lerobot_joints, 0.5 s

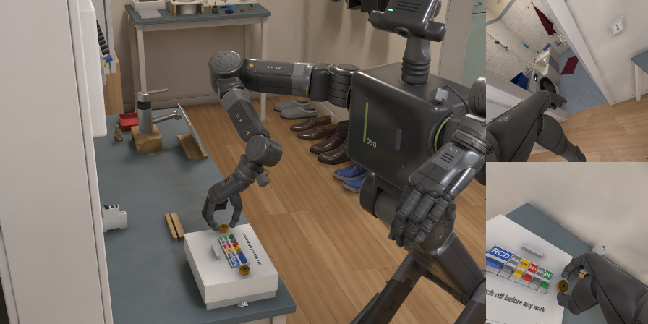R joints 96 47 -117 128 42 -83 115, 408 -201 97, -1 0 -100, 92 -40 -1, 28, tips 15 26 124, 24 68 125, 6 68 125, -10 41 64, -21 39 57. L joints 95 74 -45 97 83 -104 19, 409 445 447, 0 0 -100, -100 0 0, 96, tips 15 12 123, 21 -106 124, 4 -106 125, -13 -107 122, -28 -104 102. Torso joints 316. Base. Camera 1104 1034 991, -47 -76 -45, -86 52 1
{"right_j1.pos": 95.9, "right_j2.pos": 47.1, "right_j3.pos": -117.5, "right_j4.pos": 128.4, "right_j5.pos": 41.6, "right_j6.pos": -82.8, "right_j7.pos": 115.1, "right_grip.pos": 29, "right_thumb_x.pos": 15.2, "right_thumb_y.pos": 25.6, "right_thumb_z.pos": 123.9, "right_index_x.pos": 23.6, "right_index_y.pos": 68.1, "right_index_z.pos": 125.1, "right_middle_x.pos": 6.3, "right_middle_y.pos": 68.3, "right_middle_z.pos": 124.8, "right_ring_x.pos": -9.6, "right_ring_y.pos": 40.5, "right_ring_z.pos": 63.6, "right_little_x.pos": -21.3, "right_little_y.pos": 39.0, "right_little_z.pos": 56.5, "left_j1.pos": 95.1, "left_j2.pos": 74.3, "left_j3.pos": -44.9, "left_j4.pos": 97.4, "left_j5.pos": 83.1, "left_j6.pos": -103.7, "left_j7.pos": 19.0, "left_grip.pos": 100, "left_thumb_x.pos": 15.0, "left_thumb_y.pos": 12.0, "left_thumb_z.pos": 123.1, "left_index_x.pos": 21.1, "left_index_y.pos": -105.7, "left_index_z.pos": 124.2, "left_middle_x.pos": 4.0, "left_middle_y.pos": -106.2, "left_middle_z.pos": 125.3, "left_ring_x.pos": -12.5, "left_ring_y.pos": -106.9, "left_ring_z.pos": 121.5, "left_little_x.pos": -28.1, "left_little_y.pos": -104.4, "left_little_z.pos": 102.2, "t1.pos": 315.6, "forward.pos": 0.0, "left.pos": 0.0, "turn_left.pos": 0.0}

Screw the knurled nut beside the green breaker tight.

{"right_j1.pos": 107.1, "right_j2.pos": 60.4, "right_j3.pos": -130.8, "right_j4.pos": 123.9, "right_j5.pos": 50.0, "right_j6.pos": -34.8, "right_j7.pos": 50.9, "right_grip.pos": 29, "right_thumb_x.pos": 15.3, "right_thumb_y.pos": 25.2, "right_thumb_z.pos": 123.9, "right_index_x.pos": 23.6, "right_index_y.pos": 68.1, "right_index_z.pos": 125.1, "right_middle_x.pos": 6.2, "right_middle_y.pos": 67.7, "right_middle_z.pos": 124.8, "right_ring_x.pos": -9.6, "right_ring_y.pos": 39.9, "right_ring_z.pos": 66.3, "right_little_x.pos": -21.5, "right_little_y.pos": 39.1, "right_little_z.pos": 59.4, "left_j1.pos": 94.7, "left_j2.pos": 74.7, "left_j3.pos": -45.0, "left_j4.pos": 97.5, "left_j5.pos": 83.2, "left_j6.pos": -103.3, "left_j7.pos": 18.9, "left_grip.pos": 100, "left_thumb_x.pos": 15.0, "left_thumb_y.pos": 12.0, "left_thumb_z.pos": 123.1, "left_index_x.pos": 21.1, "left_index_y.pos": -105.7, "left_index_z.pos": 124.2, "left_middle_x.pos": 4.0, "left_middle_y.pos": -106.2, "left_middle_z.pos": 125.3, "left_ring_x.pos": -12.5, "left_ring_y.pos": -106.9, "left_ring_z.pos": 121.5, "left_little_x.pos": -28.1, "left_little_y.pos": -104.4, "left_little_z.pos": 102.2, "t1.pos": 317.6, "forward.pos": 0.0, "left.pos": 0.1, "turn_left.pos": 0.0}
